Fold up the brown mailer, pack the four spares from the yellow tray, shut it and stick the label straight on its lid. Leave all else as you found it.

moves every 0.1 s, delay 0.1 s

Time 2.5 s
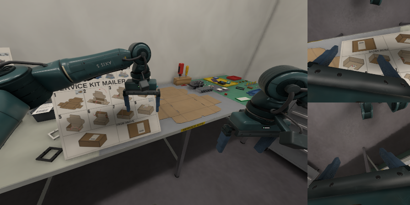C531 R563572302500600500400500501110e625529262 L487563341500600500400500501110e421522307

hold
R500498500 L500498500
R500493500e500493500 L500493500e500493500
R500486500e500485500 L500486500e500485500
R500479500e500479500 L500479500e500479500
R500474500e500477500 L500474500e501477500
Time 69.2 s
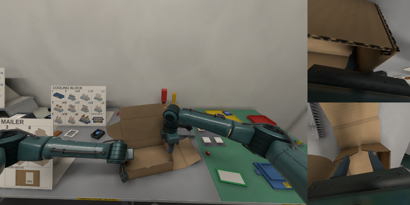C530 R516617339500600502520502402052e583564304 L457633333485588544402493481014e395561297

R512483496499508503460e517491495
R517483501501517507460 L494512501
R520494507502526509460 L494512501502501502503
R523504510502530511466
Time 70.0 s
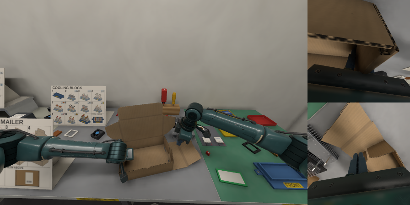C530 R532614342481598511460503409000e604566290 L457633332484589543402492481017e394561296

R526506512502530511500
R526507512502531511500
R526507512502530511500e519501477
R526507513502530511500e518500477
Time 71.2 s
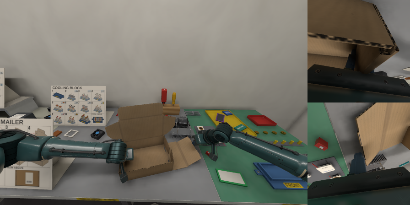C531 R554628352473586543404479482000e616572271 L456633332484589543402492482017e394561296

R473486495
R473488496
R473491496
R477498497
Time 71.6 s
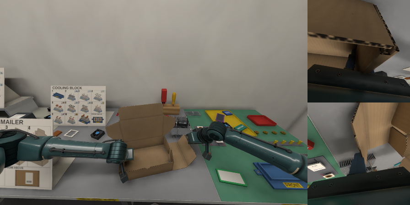C530 R544622350473586543404479482000e614573275 L457633333484589543402492481017e394561296

R481504498
R488512499
R493517500
R493507500
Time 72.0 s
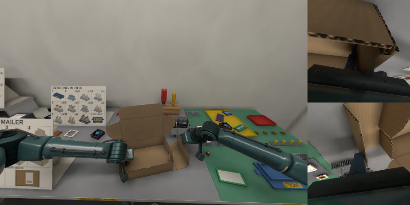C530 R537624349473586543404479482000e610576278 L457633332484589543402491481017e394561296

R489491498500500500510e497495507
R483481497500500500507e495494510
R480479497500500500516
R478482497499499501500
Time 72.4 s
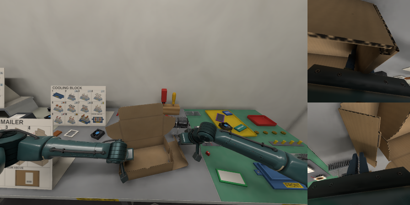C530 R534621349474586544404480482003e609575280 L456633332484589543402491481017e394561296

R477486497499499502529
R477491497499500504500
R477496497499500505525
R478502497499500505500
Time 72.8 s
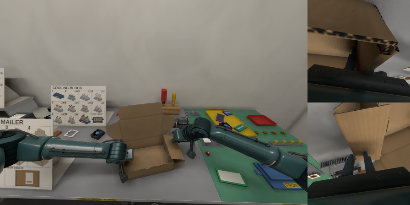C530 R525615347471586543404477482030e605575284 L456633332484589543402492481017e394561296

R478507497499500504513
R481509497
R484508498500500501506
R489506499500500498500
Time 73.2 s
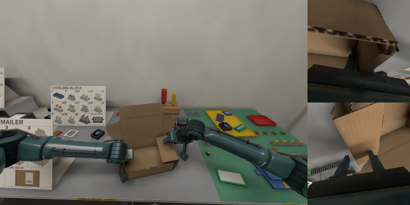C530 R517616345467584542406471483052e601578286 L457633332484589543402492481017e394561296

R493504500500500496500
hold
hold
hold
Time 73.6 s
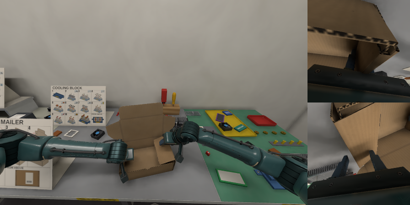C530 R514617345469585542405474482058e597580288 L457633332484589543402491481017e395561296

R492503500501500496500
R484506499502500492496
R485510499502499490500
R493514500501500490492
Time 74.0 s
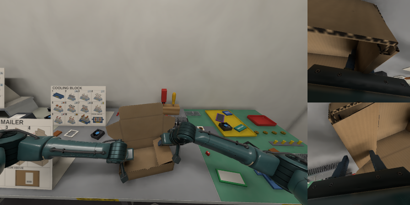C530 R510619344475586544404481482054e592581291 L457633333484589543402491481017e394561296

R499516501501500490500e489500507
R501517501501500490491
R503516502502500491492
R503514501501500491490
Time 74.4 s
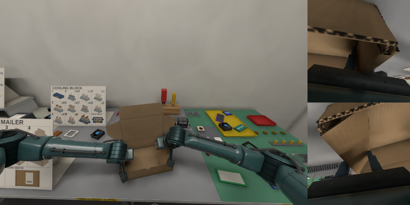C530 R510624344486588546402494482042e588581294 L457633333484589543402491481017e394561297

R507511502501500491500
R508507503501500493490
R508506502501500495490
R509505502500500496490
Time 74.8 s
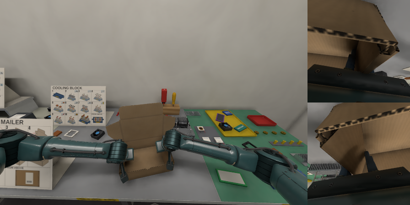C530 R512627345495588547402505481031e586581295 L457633333484589543402492481017e395561297

R509505502500501497490
R509506503500501497490
R508508503500501498490
R506510502
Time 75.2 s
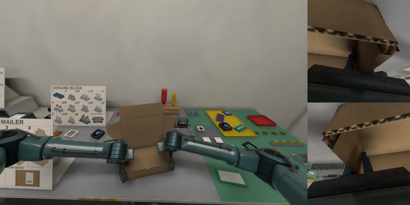C530 R514629345497588548402507481018e587581294 L457633333484589543402491481017e395561297

R504512502
R504514502
R503514502
R503516502500501498496
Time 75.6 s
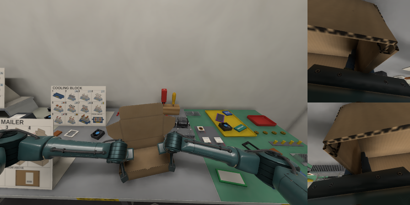C530 R515631345497588548402507481014e587582294 L457633333484589543402491481017e395561297

R503516502500500498509
R503516502500500498500
hold
hold
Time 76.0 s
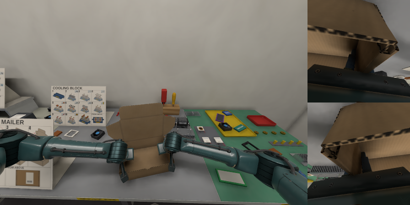C530 R515632345499588547402508481015e587582294 L457633333484589543402491481017e395561297

hold
hold
hold
R500500501501500504515 L498500501504500496513
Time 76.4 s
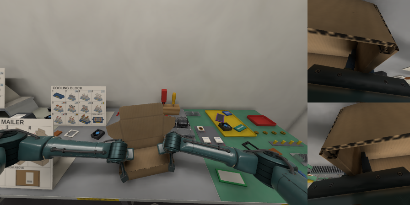C530 R515632345499588547402508482015e586582294 L457633333484589543402491481017e395561297

R498486499500500508500e513494497 L501487500504500492500e486492491
R499466491501500507500e515487499 L503468493505501493500e486484492
R502449483e514482502 L506452484504501497540e491479497
R509446480501500501500e515480501 L507451479502502500540e497480501
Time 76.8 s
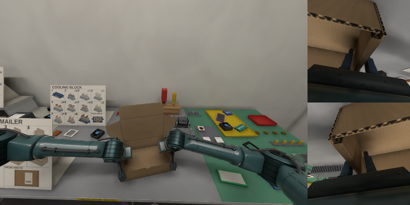C531 R515622342492588546402501482030e592578293 L458624330491588546402500481034e390555294

R517451485e518479499 L508459482500504502540e501482504
R532461491499502501500e527478491 L507473487500509506532e506486506
R546472496498505501500 L507485492501513509500e508490508
R555485499498508501500 L507492496501515511500e509492509
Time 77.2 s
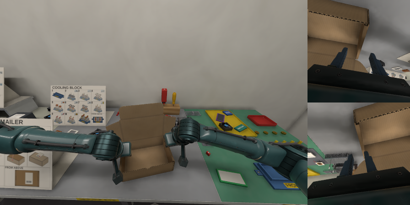C531 R522605336492588546402500482030e599571292 L460610324491588547401496488066e391550295

R558493499498511501500 L508494496500516511500e512491510
R559498499497512501500 L507495496500516511500
R560498499497512501500 L508494496500516510500
R560498499497512501500 L508493496500517511500
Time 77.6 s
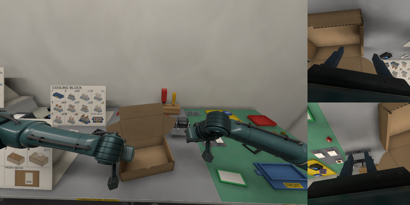C531 R546601336496590544400498496030e614565279 L463607322488586550402481510080e395547299

R560498498497513501500 L508494495500517511500
R560498496497513501500 L508494495500517511500
R559498494497513501500 L508494495501516510500
R558498490497513501500 L508493496501516510500
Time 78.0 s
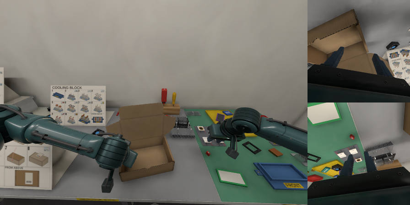C531 R571600335502591541401496515030e625558262 L466604320488584553412467533080e400543302

R558497487497513501540 L509494496500516511500e514488507
R557497482497513501540e511476460 L509494496500516511500e514486507
R557498478497514501540 L508494496500515510500
R554497473497514501540 L505496497500510506500
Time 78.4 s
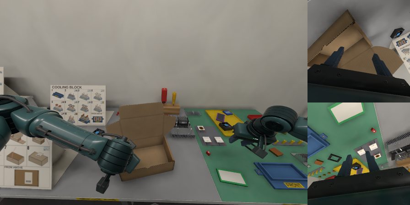C531 R594598329508593536406495533042e631549246 L470601318488582557428454551080e405538304

R551498469497514501540
R548497466497513501540 L500500500
R546497463497513501540
R543497459497513501532e492476461
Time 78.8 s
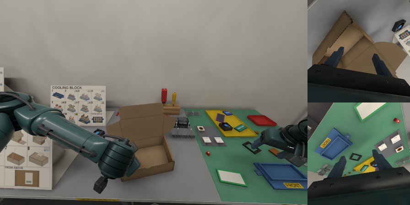C531 R616597317513594530414495551078e632538229 L471600317489581558435450558080e407537305

R540498457497513501500
R539498454497513501500
R539497453497513501500
R538497453497513501500
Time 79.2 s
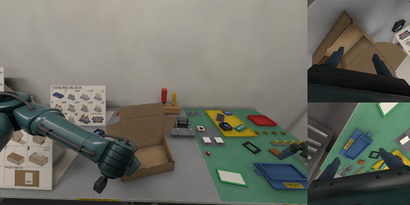C531 R635596297516596523427496568110e626525209 L471600317489581558435450557080e406537305

R537497453497512501500
R536498454497512501500
R537498453497513501500e487493479
R537497453497513501500e488496481
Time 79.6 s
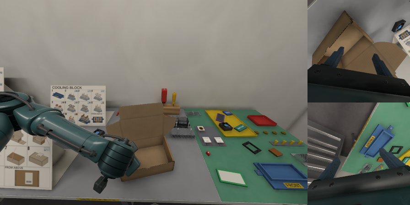C531 R649595280518597517438498578110e621520201 L471600317489581558435450557080e406537305

R534497456497511501500e490497485
R521499472498507501500
R508500489
R501500500
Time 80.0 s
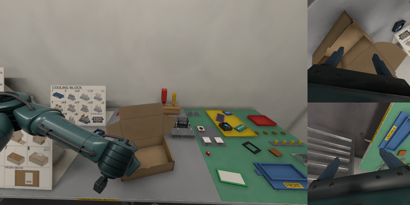C531 R662594263518598511451499587110e616519194 L471600317489581558435450557080e406537305

hold
hold
B499498503
B497495509
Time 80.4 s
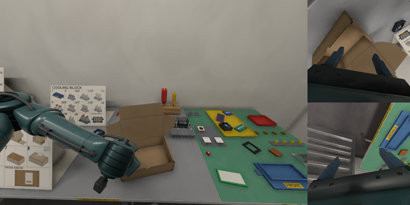C531 R662594263518598511451500587110e617519194 L471600317489581558435450557080e406537305

B494491516
B492487523
B490483529
B488479535
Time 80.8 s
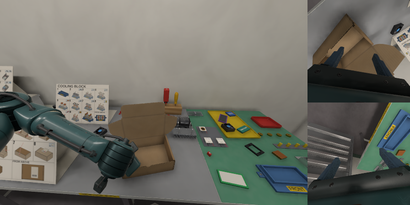C531 R662594263518598511451500587110e618519195 L471600317489581558435450557080e407537303

B486476540
B484473546
B482469552
B481466556
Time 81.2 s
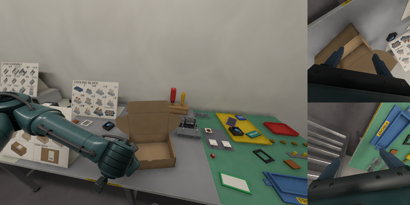C531 R662594263518598511451500587110e617519194 L471600317489581558435450557080e406537305

B480464559
B480463563
B479461566
B478459569
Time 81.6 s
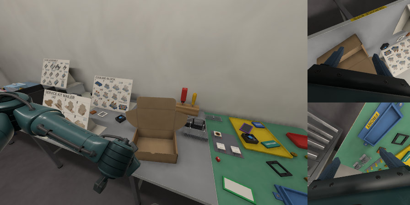C531 R662594263518598511451500587110e619519196 L471600317489581558435450557080e406537301

B477458570
B477458570
B477458571
R500500500 B477458571
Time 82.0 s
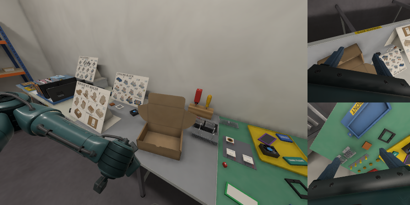C531 R662594263518598511451500587110e616519194 L471600317489581558435450557080e406537305

B477459569
B478459567
B479461564
B480463561
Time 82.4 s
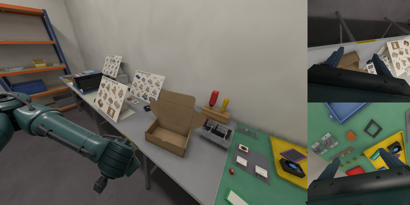C531 R662594263518598511451500587110e616519194 L471600317489581558435450557080e406537305

B480466559
B482468554
B483471549
B485474544
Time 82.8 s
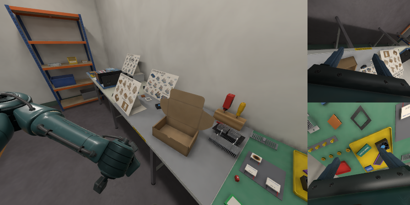C531 R662594263518598511451500587110e616519194 L471600317489581558435450557080e406537305

B487478539
B489481533
B491484527
B493488520
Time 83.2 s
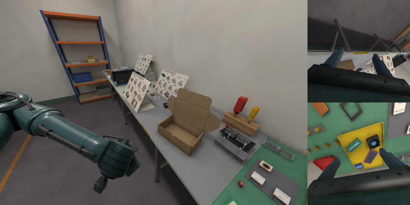C531 R662594263518598511451500587110e617519195 L471600317489581558435450557080e406537304

B495492513
B497496506
hold
hold
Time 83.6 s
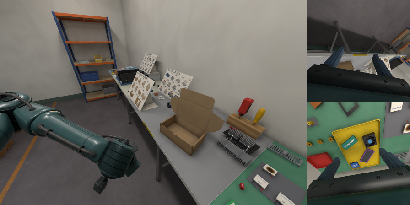C531 R662594263518598511451500587110e616519194 L471600317489581558435450557080e406537305

hold
R501516511500497500468
R502533521500495500500
R502543527499494500500
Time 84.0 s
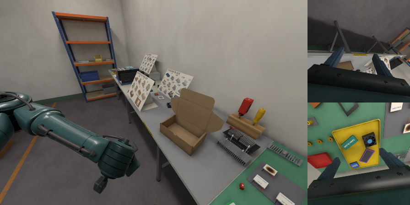C531 R663596265518598511450500587106e618520196 L471600317489581558435450557080e407537305

R503542526499494500500
R502540526500493500500
R502538525500494500500
R501525516500496500500
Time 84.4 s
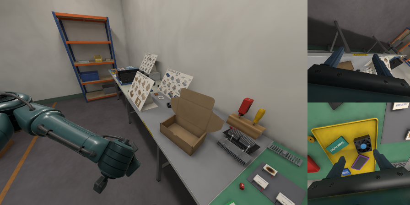C531 R663613275517598512442500582078e625527207 L471600317489581558435450557080e406537305

hold
hold
R500499500
R500502501
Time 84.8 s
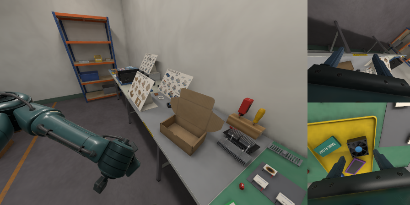C531 R664620280516598512439500580078e628530212 L471600317489581558435450557080e406537305

R500513500
R500524499
R500525500
R500520500
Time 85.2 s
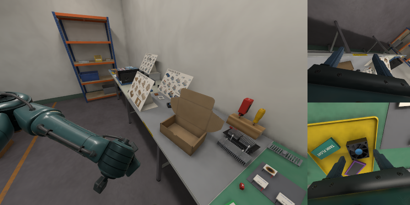C531 R664625280516598512440500580078e629531214 L471600317489581558435450557080e406537305

R500511500
hold
hold
R500499500500500500476
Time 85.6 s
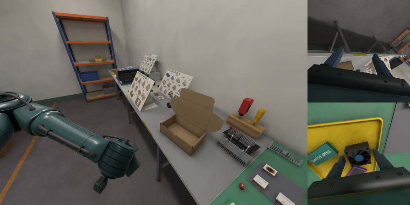C531 R664630280516598512440500580078e629533217 L471600317489581558435450557080e406537305

hold
hold
hold
hold
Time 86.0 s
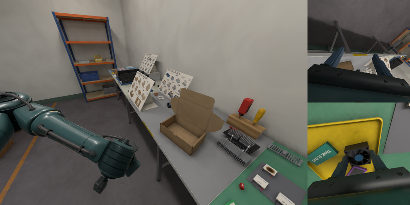C531 R664630280516598512440500580060e629533217 L471600317489581558435450557080e406537305

hold
R500497500500500500494
R499477500
R497457502
R487450507e493490481
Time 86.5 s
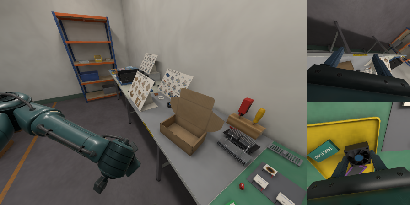C531 R663624280517598512440500580059e629531215 L471600317489581558435450557080e406537305

R475457515500500500500
R463473522
R454488525
R450497527500499500500
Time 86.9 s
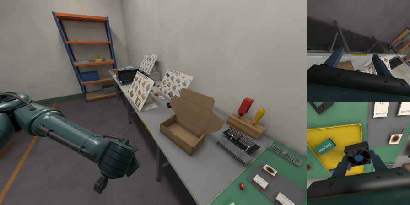C531 R649609288517598512440500580059e627529211 L471600317489581558435450557080e406537305

R450500528
R450501529
R450501528500499500500
R451500527
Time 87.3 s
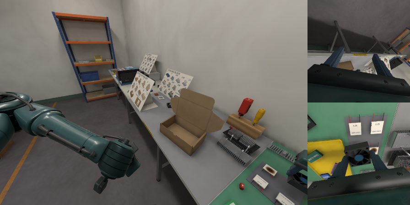C531 R631609298517598512439501579059e629532218 L471600317489581558435450557080e406537305

R450500528
R450500528501499501500
R449500529
R451500529
